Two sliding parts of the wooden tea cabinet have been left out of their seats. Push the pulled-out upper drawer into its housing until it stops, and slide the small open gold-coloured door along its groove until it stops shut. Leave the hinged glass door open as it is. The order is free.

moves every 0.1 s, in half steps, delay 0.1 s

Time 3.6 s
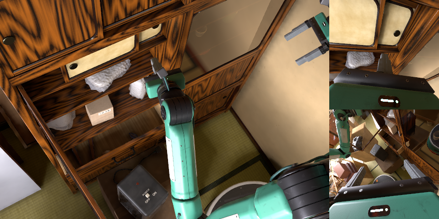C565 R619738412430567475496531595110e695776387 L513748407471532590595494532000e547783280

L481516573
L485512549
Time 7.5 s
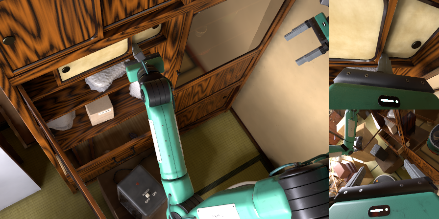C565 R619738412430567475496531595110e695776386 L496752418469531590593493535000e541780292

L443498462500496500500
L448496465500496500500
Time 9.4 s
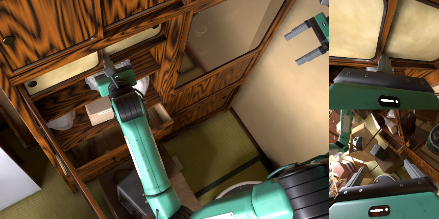C565 R619738412430567475496531595110e695776386 L476751406465531588592494539000e534774282

L494498493
L494496493
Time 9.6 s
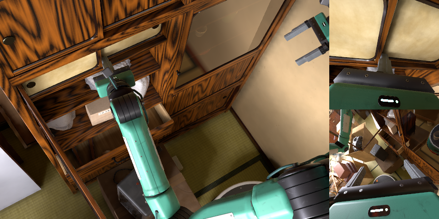C565 R619738412430567475496531595110e695776386 L475751406465531588592494539000e533774282

L494496493
L492496494
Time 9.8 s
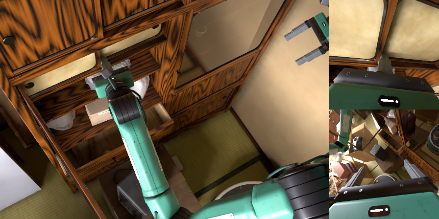C565 R619738412430567475496531595110e695776386 L474751405465531588592493539000e533773281

L492496492
L501498498
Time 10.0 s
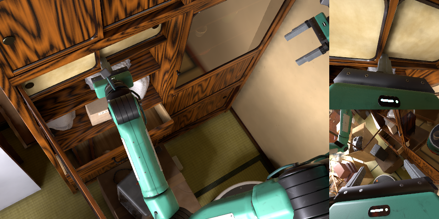C565 R619738412430567475496531595110e695776386 L474751405465531588592493538000e533773281

hold
L504498499
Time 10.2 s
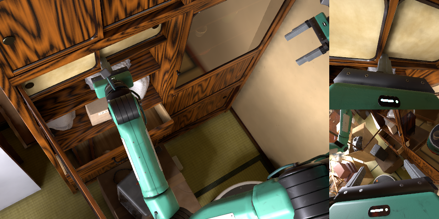C565 R619738412430567475496531595110e695776386 L474751405465531588592494539000e533773281

L501498498
hold
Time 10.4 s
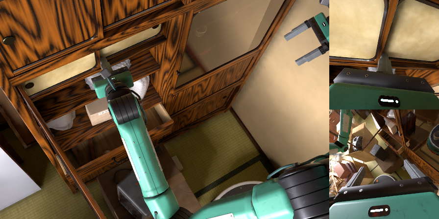C565 R619738412430567475496531595110e695776386 L474751405465531588592494539000e533773281

hold
L509498496
L520500491
L532502478
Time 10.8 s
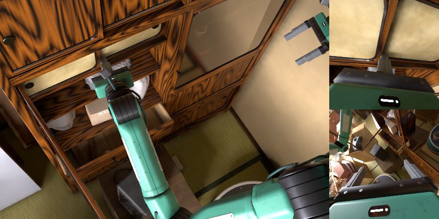C565 R619738412430567475496531595110e695776386 L474751405465531588592494539000e533773281

L543506465498500500500
L554512452496500499500
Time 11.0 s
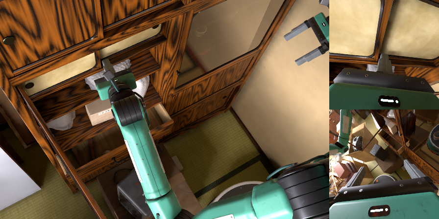C565 R619738412430567475496531595110e695776386 L477752403465531588592494539000e535775279

L564518441493502498500
L571526435491502498500
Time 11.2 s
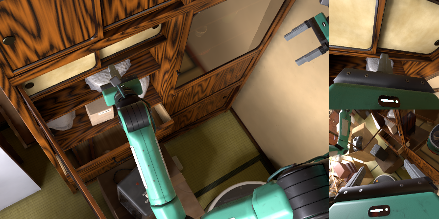C565 R619738412430567475496531595110e695776386 L482753398465533588592494539000e538776274

L573534435489504499500
L569548444487504497500
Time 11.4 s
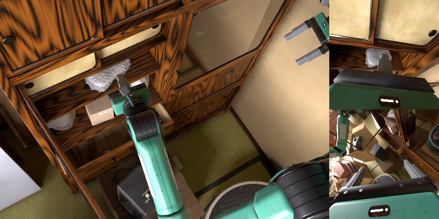C565 R619738412430567475496531595110e695776386 L489756392466536587592494539000e543778268

L561562454485504498500
L552576471483506496500
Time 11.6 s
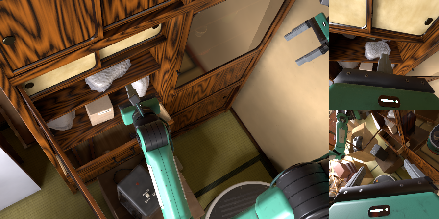C565 R619738412430567475496531595110e695776386 L496761385467540586593495537000e548779261

L543584483481506497500
L536588489480506495500
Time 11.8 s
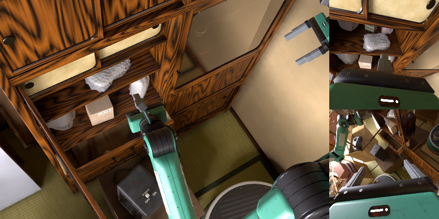C565 R619738412430567475496531595110e695776387 L502769382469545584593496536000e553779256

L533590492480506495500e507498488
L532588494480506495500
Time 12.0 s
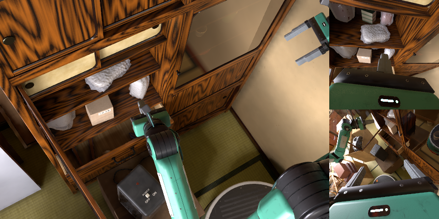C565 R619738412430567475496531595110e695776387 L506779381472552581594497534000e555780255

L532588494481506497500
L533588494481506497500
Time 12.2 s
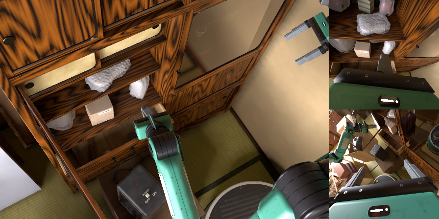C565 R619738412430567475496531595110e695776387 L509788381475558578595498533000e555779253

L533588494480506495500
L533588492480506495500
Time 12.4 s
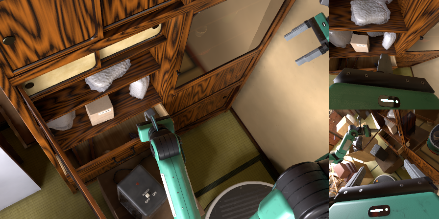C565 R619738412430567475496531595110e695776386 L512798380477563574595499531000e557780253

L533588492480506495500
L531586492481506497500
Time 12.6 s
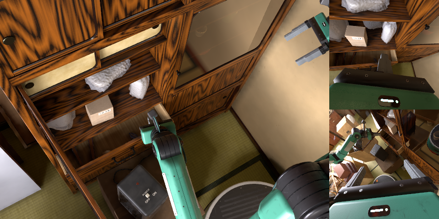C565 R619738412430567475496531595110e695776386 L515808379480569569596499529000e558781254

L532586494481506497500
L533586494480506495500
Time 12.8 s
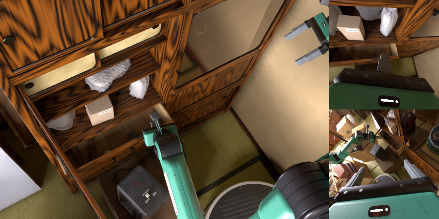C565 R619738412430567475496531595110e695776386 L518817379482574565596500527000e559782255

L533586494480506495500
L531588492481506497500
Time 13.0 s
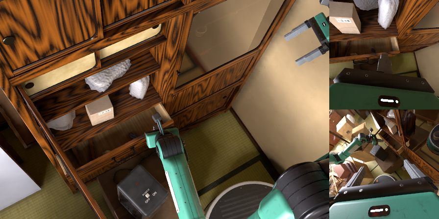C565 R619738412430567475496531595110e695776386 L521827378485579560597500525000e559783257

L529590493481506497500
L526592496483504496500
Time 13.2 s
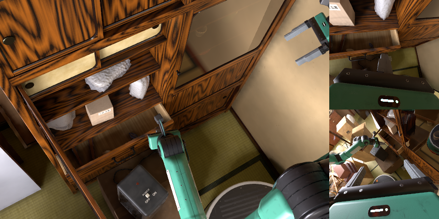C565 R619738412430567475496531595110e695776386 L524836378487583554597500522000e560784259

L522594499484504496500
L515598502489504499500
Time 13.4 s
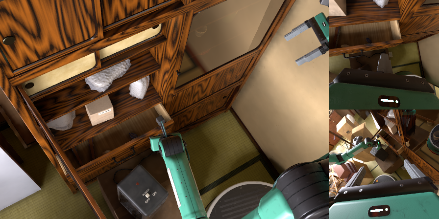C565 R619738412430567475496531595110e695776386 L527846377490587549598500521000e561785262

L508598506492502500500
L498590515
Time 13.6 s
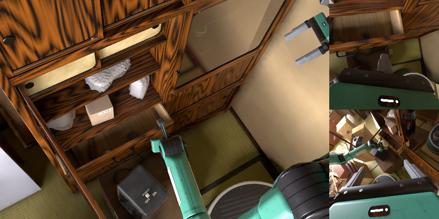C565 R619738412430567475496531595110e695776386 L528857378491589545598500519000e561787266

L490574525
L483548531
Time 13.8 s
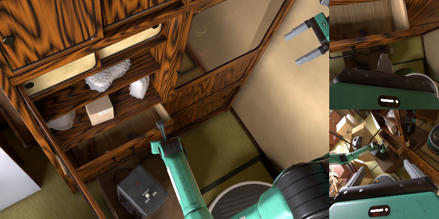C565 R619738412430567475496531595110e695776387 L528867379491590543598500519000e562788272

L480522534
L480506534502500500500
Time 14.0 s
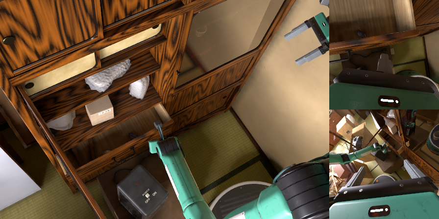C565 R619738412430567475496531595110e695776387 L526873382491590543598500519000e562789278

L483500531506500501500
L481496533509500502500
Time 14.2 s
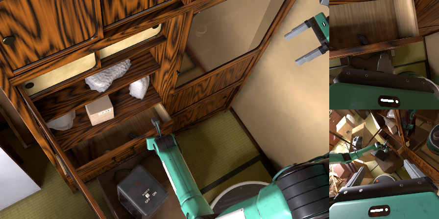C565 R619738412430567475496531595110e695776386 L524875386491590544598500519000e560789282

L479496538509500502500
L474496545511500501500
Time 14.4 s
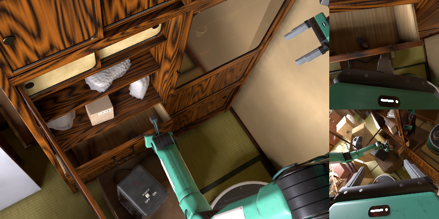C565 R619738412430567475496531595110e695776386 L522875389491588546598500519000e559789285

L472496546511500503500
L474496545511500503500
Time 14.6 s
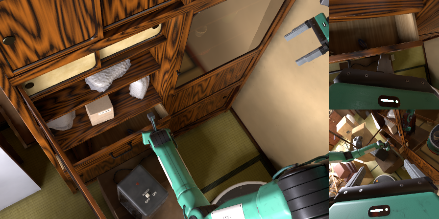C565 R619738412430567475496531595110e695776386 L519875394491587549598500519000e558789289

L477494541511500503500
L480494536509500502500
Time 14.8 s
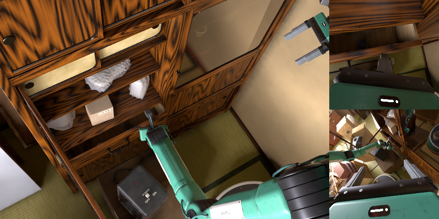C565 R619738412430567475496531595110e695776386 L516875399490585552598500519000e557788293

L483494531507500502500
L485494524507500502500
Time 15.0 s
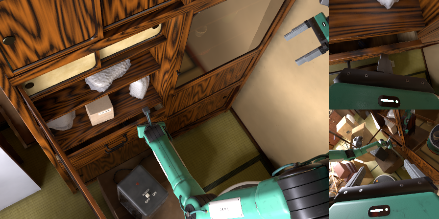C565 R619738412430567475496531595110e695776386 L514875403490583555598500519000e556788297

L490496517
L496496509
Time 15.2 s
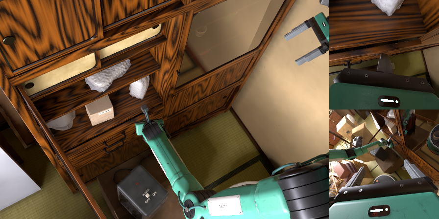C565 R619738412430567475496531595110e695776386 L512875406489582557598500519000e555787300

L499496502502498501500
L502496500
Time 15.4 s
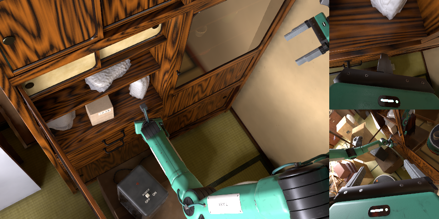C565 R619738412430567475496531595110e695776386 L511875407489581557598500519000e554787301

hold
hold
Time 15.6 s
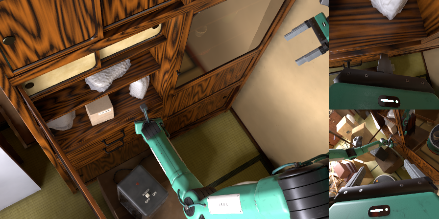C565 R619738412430567475496531595110e695776386 L511875407489581558598500519000e555787301

L499496504e503500512
L498496507e502500518
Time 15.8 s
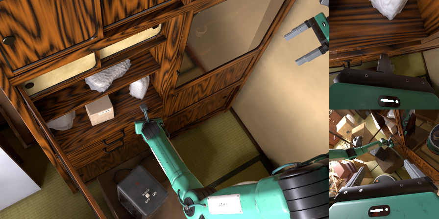C565 R619738412430567475496531595110e695776386 L511874407489581558598500519000e555787301

L496496509e500498518
L497496511
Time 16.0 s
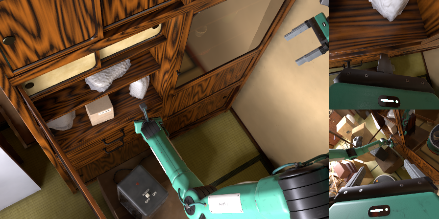C565 R619738412430567475496531595110e695776386 L511874408489581558598500519000e555787302

L497496511
L496496509
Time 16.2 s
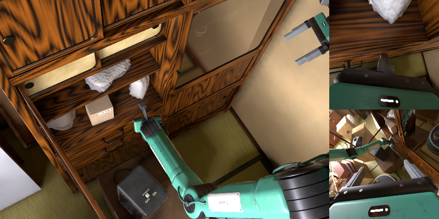C565 R619738412430567475496531595110e695776386 L510874409488581558598500520000e555787303

L496496509
L495496512
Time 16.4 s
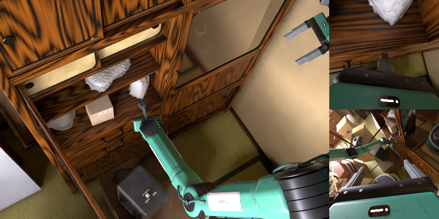C565 R619738412430567475496531595110e695776386 L510874410489581557598500519000e555787305

L502498500500500500500
hold
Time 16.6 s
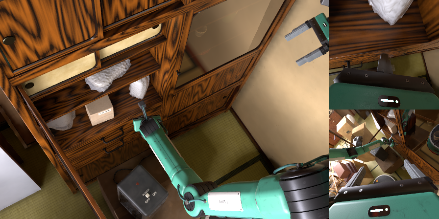C565 R619738412430567475495531595110e695776386 L510874410489581557598500519000e554786305

hold
R503498497
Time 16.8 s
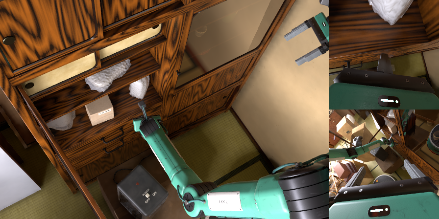C565 R619738412430567475496531595110e695776386 L510874409489581557598500519000e554787305

hold
hold
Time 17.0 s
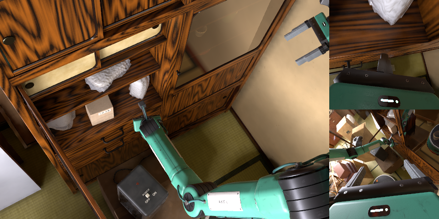C565 R619738412430567475496531595110e695776386 L510874409489581557598500519000e554787305

L507496494502502501500
L512496483
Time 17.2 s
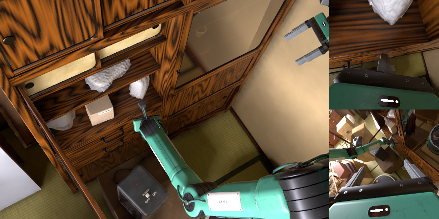C565 R619738412430567475496531595110e695776386 L510874409489581557598500519000e554787305

L523490468
L532482455500500500540
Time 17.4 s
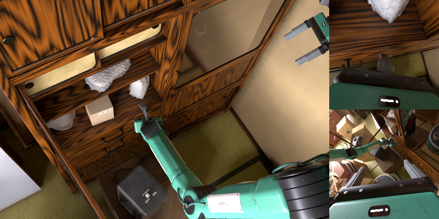C565 R619738412430567475496531595110e695776386 L511874407489581558598500519000e555787302

L539464449500498500540
L540448447500500500540
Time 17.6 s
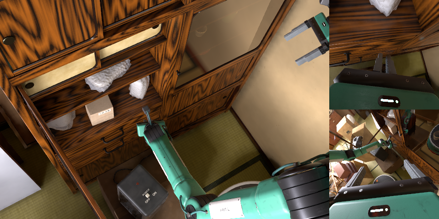C565 R619738412430567475496531595110e695776386 L515872403489581558598500519021e556788296

L539436451500500500540
L535432458500500500540
